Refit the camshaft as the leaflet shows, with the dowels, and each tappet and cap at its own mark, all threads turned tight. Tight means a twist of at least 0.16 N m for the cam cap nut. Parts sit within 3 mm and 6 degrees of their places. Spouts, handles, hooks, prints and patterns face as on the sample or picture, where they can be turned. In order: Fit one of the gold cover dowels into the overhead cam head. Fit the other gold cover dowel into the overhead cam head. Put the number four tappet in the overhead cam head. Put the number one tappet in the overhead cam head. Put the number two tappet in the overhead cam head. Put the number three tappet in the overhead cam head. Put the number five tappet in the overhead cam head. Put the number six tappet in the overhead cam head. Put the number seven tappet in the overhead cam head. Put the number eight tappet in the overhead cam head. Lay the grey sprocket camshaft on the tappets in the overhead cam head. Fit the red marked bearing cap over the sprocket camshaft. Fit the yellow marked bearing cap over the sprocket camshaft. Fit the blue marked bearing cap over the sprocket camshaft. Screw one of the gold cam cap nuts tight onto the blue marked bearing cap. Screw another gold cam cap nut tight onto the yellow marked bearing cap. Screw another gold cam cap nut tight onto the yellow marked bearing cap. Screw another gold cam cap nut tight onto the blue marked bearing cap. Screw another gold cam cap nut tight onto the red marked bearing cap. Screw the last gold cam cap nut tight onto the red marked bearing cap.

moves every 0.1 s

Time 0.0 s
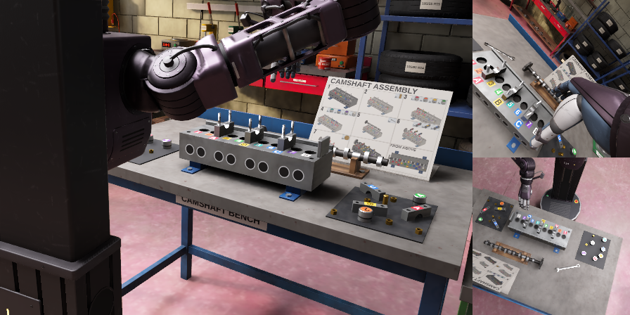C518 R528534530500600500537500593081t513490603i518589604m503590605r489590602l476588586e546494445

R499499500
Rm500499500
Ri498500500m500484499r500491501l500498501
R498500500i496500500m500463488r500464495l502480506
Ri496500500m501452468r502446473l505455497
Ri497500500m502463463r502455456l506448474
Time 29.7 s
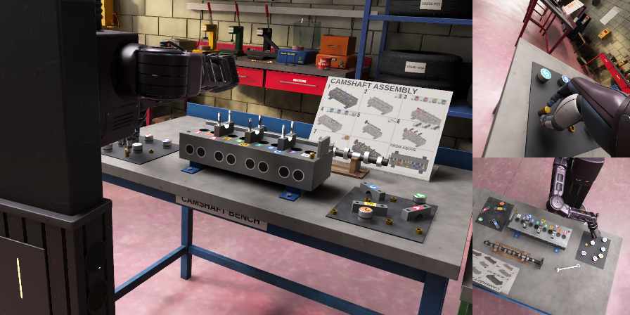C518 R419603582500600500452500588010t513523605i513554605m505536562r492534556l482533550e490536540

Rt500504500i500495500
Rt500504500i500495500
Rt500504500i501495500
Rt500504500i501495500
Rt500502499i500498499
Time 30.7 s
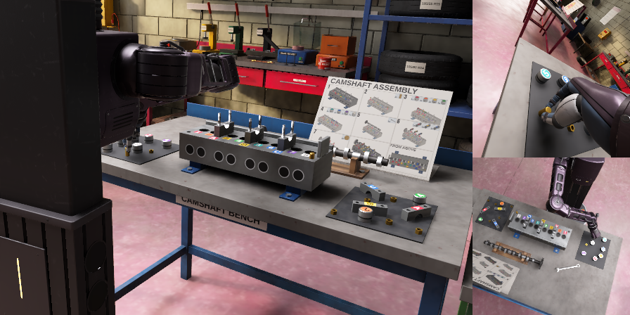C518 R419602582500600500452500588002t513528604i513548605m505537559r492534553l483533548e491536540

R505481498i502489496r500500498e506484499
R514476496m500500497r500500498l500500498e516478495
R525473494e526476491
R537470491t502512496i502488496m500500497r500500498l500500498
R546469490
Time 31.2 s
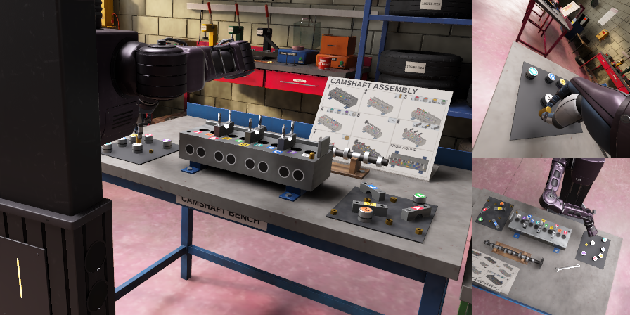C518 R431589580500600500452500588002t513528604i514549605m505537555r492534550l483533545e500526536

R551469489e545473470
R554469488m500501498r500501498l500501499e543471465
R553472488e540474462
R551474488e535477461
R547479489
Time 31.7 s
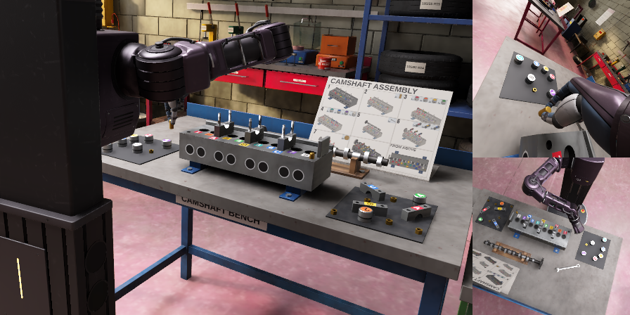C518 R457576574500600500452500588002t513528604i514548605m505538553r492534548l482534544e520514519

R541485491r499501499l500501499
R529495494
R517504496
R508508498
hold
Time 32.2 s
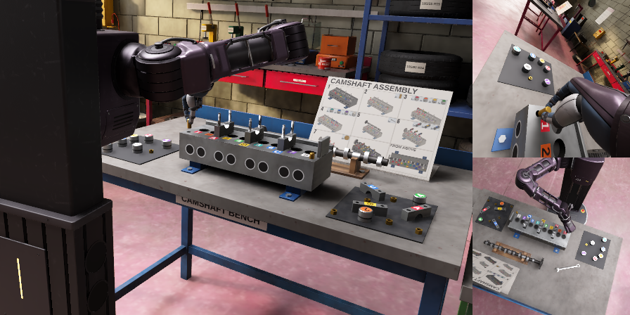C518 R468575572500600500452500588002t513528604i514548605m505538553r491535547l482535543e528513508

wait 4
R498500500
hold
R498500500
R498499500
hold
hold
R499500500502500502500
